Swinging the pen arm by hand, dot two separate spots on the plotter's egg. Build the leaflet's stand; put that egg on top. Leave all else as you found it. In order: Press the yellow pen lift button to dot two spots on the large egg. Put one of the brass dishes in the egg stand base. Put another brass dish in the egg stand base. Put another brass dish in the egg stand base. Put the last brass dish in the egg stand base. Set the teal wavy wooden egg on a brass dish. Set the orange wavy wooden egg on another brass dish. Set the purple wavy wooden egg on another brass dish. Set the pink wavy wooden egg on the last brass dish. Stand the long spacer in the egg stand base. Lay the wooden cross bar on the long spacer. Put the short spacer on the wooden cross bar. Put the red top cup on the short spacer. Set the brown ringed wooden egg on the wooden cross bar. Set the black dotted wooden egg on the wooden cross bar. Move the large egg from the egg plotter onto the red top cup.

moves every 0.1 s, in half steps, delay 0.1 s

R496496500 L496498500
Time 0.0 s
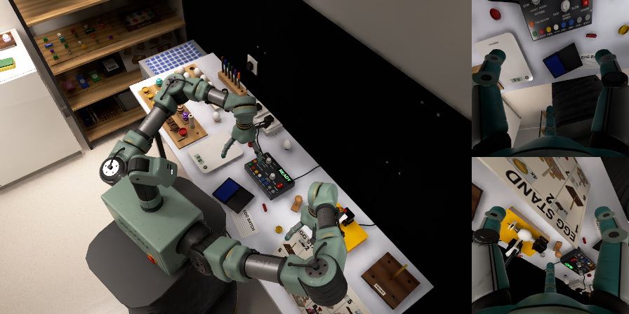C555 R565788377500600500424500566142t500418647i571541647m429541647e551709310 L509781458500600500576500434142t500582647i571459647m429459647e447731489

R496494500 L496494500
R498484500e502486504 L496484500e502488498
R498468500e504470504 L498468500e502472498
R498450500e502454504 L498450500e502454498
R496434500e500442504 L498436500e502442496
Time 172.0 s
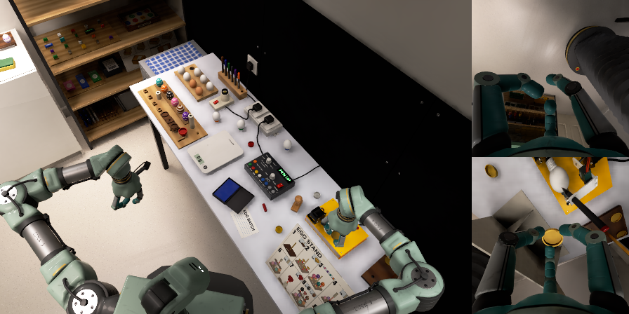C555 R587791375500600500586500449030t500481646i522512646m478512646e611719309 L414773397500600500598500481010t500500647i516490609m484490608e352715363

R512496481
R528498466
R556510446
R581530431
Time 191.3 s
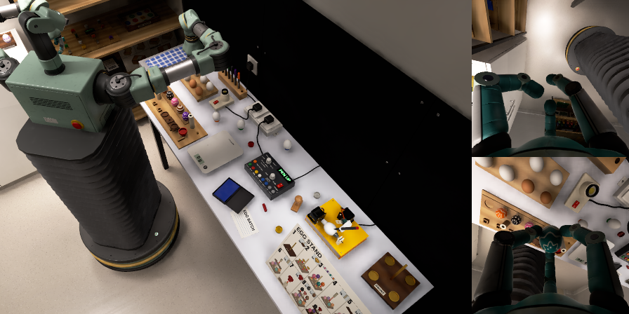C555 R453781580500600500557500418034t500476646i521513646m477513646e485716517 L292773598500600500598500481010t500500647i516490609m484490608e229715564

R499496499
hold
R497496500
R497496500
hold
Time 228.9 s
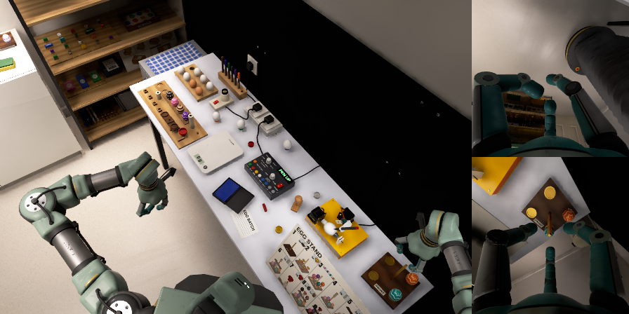C555 R643786355500600501580500441049t500468646i528516646m472516646e635722284 L435773391500600500598500480010t500500647i516490609m484490608e373715358

R359408560
R354424563
R351440563e471462595
R358470559e470472591
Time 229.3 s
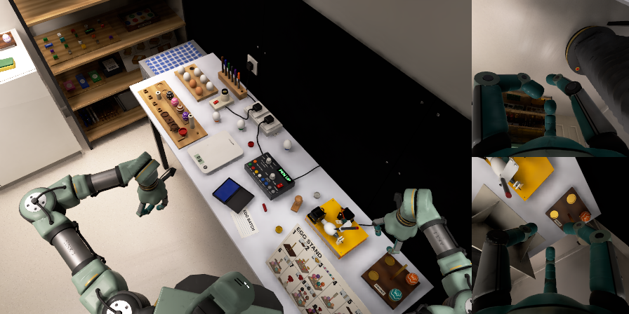C555 R621773365501600500580500440049t500468646i528516646m472516646e633716293 L435773391500600500598500480010t500500647i516490609m483490608e373715358

R374496552
R408522536
R441534522
R473530509
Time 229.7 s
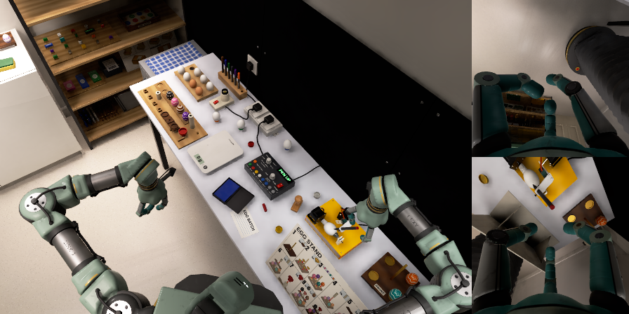C555 R603772373501600500580499440049t500468646i528516646m472516646e629713306 L435773391500600500598500480010t500500647i516490609m484490608e373715358

R489518502
hold
hold
hold
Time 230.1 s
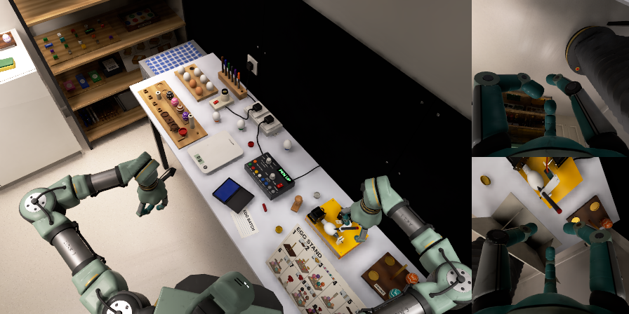C555 R601776373500600500580500440049t500468646i528516646m472516646e628715308 L435773391500600500598500480010t500500647i516490609m484490608e373715358

hold
hold
hold
R502498496
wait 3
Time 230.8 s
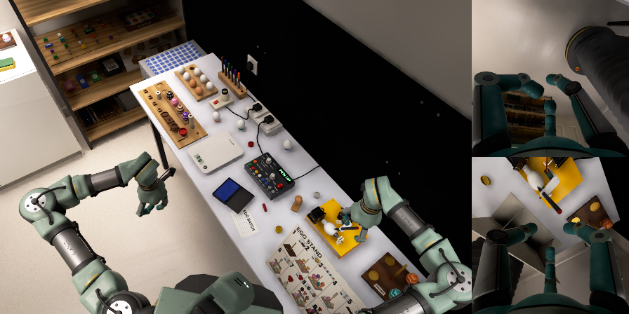C555 R601776373500600500580500440049t500468646i528516646m472516646e628715308 L435773391500600500598500480010t500500647i516490609m484490608e373715358

hold
B501501500
B504504500
B508509500
B513514500
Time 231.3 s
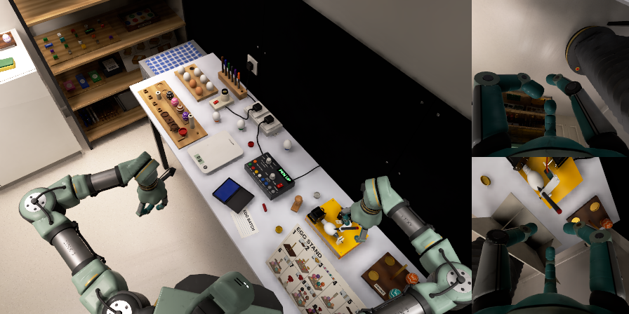C555 R601776374500600500580500440049t500468646i528516646m472516646e627715309 L435773391500600500598500480010t500500647i516490609m484490608e372715359

B518519500
B523523500
B527527500
B531531501
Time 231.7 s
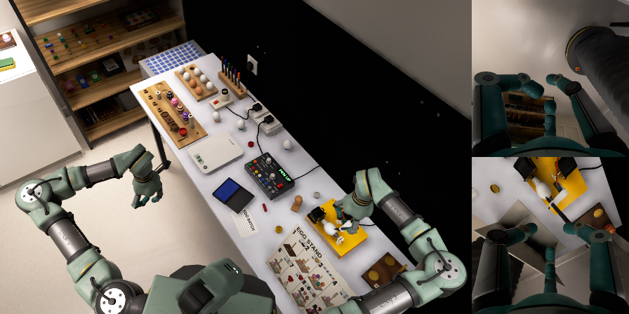C555 R595776382500600500580500440049t500468646i528516646m472516646e621715317 L429773400500600500598500480010t500500647i516490609m483490608e366715367

B534536501
B537539500
B541542500
B544545501
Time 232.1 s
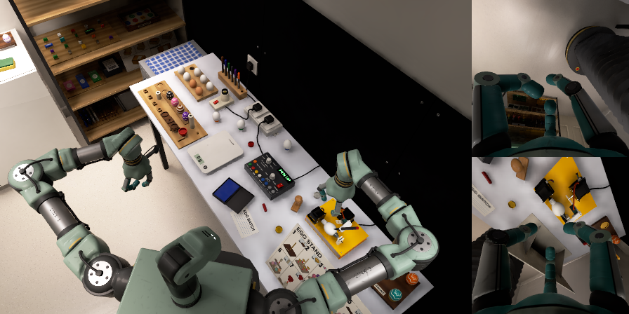C555 R584776399500600500580500441049t500468646i528516646m472516646e610715334 L418773416500600500598500480010t500500647i516490609m483490608e355715383

B546548501
B548550500
B550552500
B552553500
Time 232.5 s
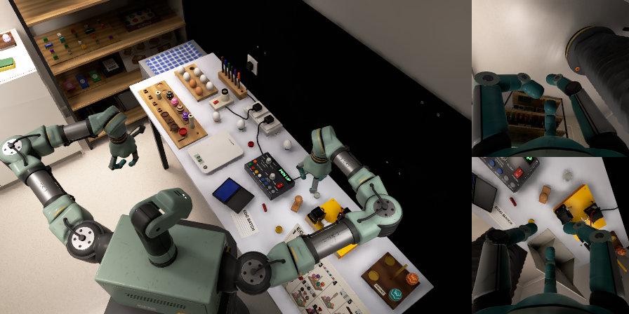C555 R567776422500600500580500441049t500468646i528516646m472516646e594715357 L402773439500600500598500480010t500500647i516490609m484490608e339715406

B552554501
B553555501
B553555501
B553555500
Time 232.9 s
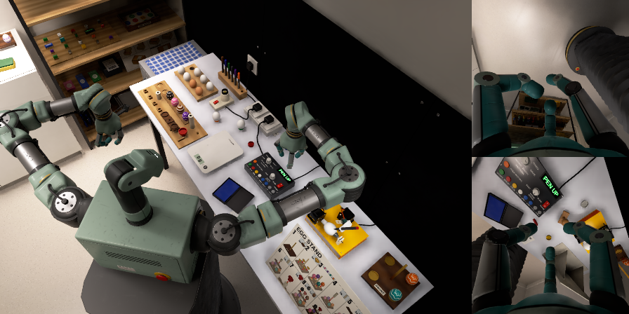C555 R549776448500600500581500441049t500468646i528516646m472516646e576715382 L383773465500600500598500481010t500500647i516490609m483490608e321715431

B552554500
B551552500
B549550501
B547549501
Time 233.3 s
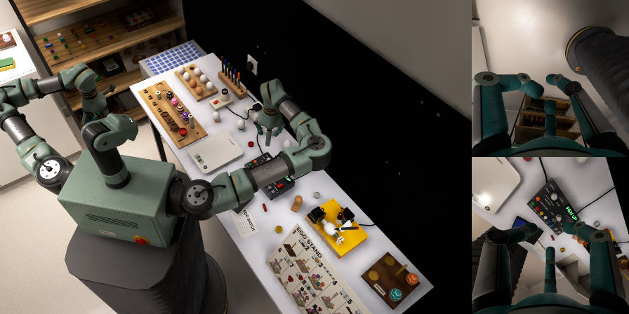C555 R531776474500600500581500441049t500468646i528516646m472516646e558715408 L365773491500600500598500481010t500500647i516490609m484490608e303715457

B544547500
B542544500
B539540500
B536537501
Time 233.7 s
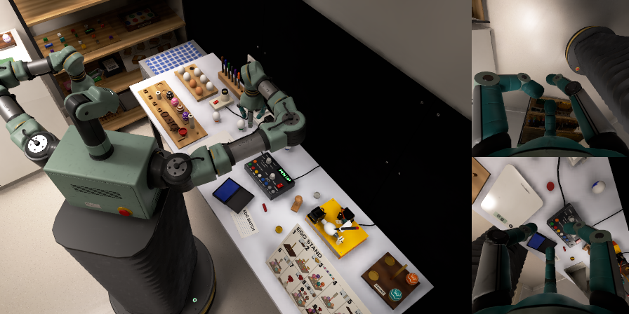C555 R515776496500600500581500441049t500468646i528516646m472516646e542715430 L349773513500600500598500481010t500500647i516490609m484490608e287715479

B532533501
B528529500
B524524500
B519520500
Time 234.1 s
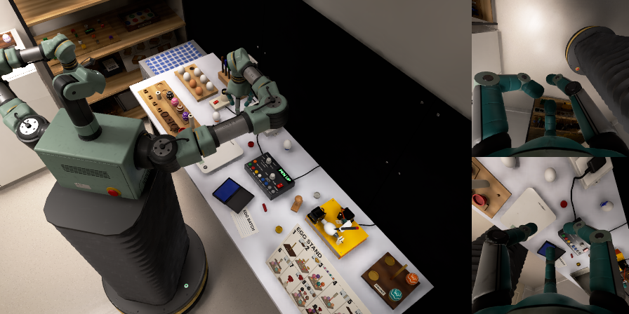C555 R503776513500600500581500441049t500468646i528516646m472516646e531715447 L337773529501600500598499481010t500500647i516490609m484490608e275715495

B515516500
B511511500
B506506500
hold
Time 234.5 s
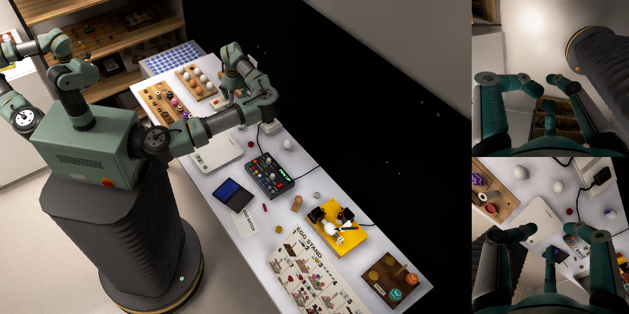C555 R497776520500600500581500441049t500468646i528516646m472516646e525715455 L331773537501600500598499481010t500500647i516490609m484490608e269715503

hold
hold
hold
hold
